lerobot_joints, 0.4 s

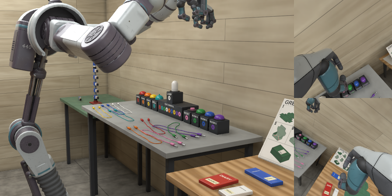R joints 7 82 50 120 88 -99 24, 453 -526 591, 0 0 -100, 100 0 0, 10, tips 24 37 133, 26 80 135, 9 54 93. L joints 99 8 -52 77 43 -104 49, 815 -83 569, 0 0 -100, -100 0 0, 10, tips 24 -37 133, 26 -80 135, 8 -55 93. Torso joints 541. Base. Camera -336 -1722 553, 44 88 -17, 89 -45 -1
{"right_j1.pos": 7.4, "right_j2.pos": 81.8, "right_j3.pos": 49.7, "right_j4.pos": 119.7, "right_j5.pos": 88.2, "right_j6.pos": -98.8, "right_j7.pos": 23.7, "right_grip.pos": 8, "right_thumb_x.pos": 24.2, "right_thumb_y.pos": 36.8, "right_thumb_z.pos": 133.0, "right_index_x.pos": 26.3, "right_index_y.pos": 79.6, "right_index_z.pos": 135.3, "right_middle_x.pos": 8.8, "right_middle_y.pos": 54.4, "right_middle_z.pos": 93.1, "left_j1.pos": 99.4, "left_j2.pos": 8.2, "left_j3.pos": -52.5, "left_j4.pos": 77.5, "left_j5.pos": 42.6, "left_j6.pos": -103.8, "left_j7.pos": 49.1, "left_grip.pos": 8, "left_thumb_x.pos": 24.0, "left_thumb_y.pos": -36.7, "left_thumb_z.pos": 132.9, "left_index_x.pos": 26.0, "left_index_y.pos": -79.7, "left_index_z.pos": 134.9, "left_middle_x.pos": 8.4, "left_middle_y.pos": -54.7, "left_middle_z.pos": 93.1, "t1.pos": 541.0, "forward.pos": 0.0, "left.pos": 0.0, "turn_left.pos": 0.0}

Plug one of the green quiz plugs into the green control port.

{"right_j1.pos": 7.4, "right_j2.pos": 81.9, "right_j3.pos": 49.6, "right_j4.pos": 119.7, "right_j5.pos": 88.2, "right_j6.pos": -98.7, "right_j7.pos": 23.8, "right_grip.pos": 8, "right_thumb_x.pos": 24.3, "right_thumb_y.pos": 36.6, "right_thumb_z.pos": 133.1, "right_index_x.pos": 26.4, "right_index_y.pos": 79.5, "right_index_z.pos": 135.1, "right_middle_x.pos": 8.6, "right_middle_y.pos": 54.0, "right_middle_z.pos": 92.9, "left_j1.pos": 99.4, "left_j2.pos": 8.3, "left_j3.pos": -52.4, "left_j4.pos": 77.4, "left_j5.pos": 42.7, "left_j6.pos": -103.8, "left_j7.pos": 49.0, "left_grip.pos": 9, "left_thumb_x.pos": 24.2, "left_thumb_y.pos": -37.2, "left_thumb_z.pos": 133.1, "left_index_x.pos": 25.5, "left_index_y.pos": -79.8, "left_index_z.pos": 134.9, "left_middle_x.pos": 8.3, "left_middle_y.pos": -54.7, "left_middle_z.pos": 93.2, "t1.pos": 541.1, "forward.pos": 0.2, "left.pos": -27.4, "turn_left.pos": 0.5}
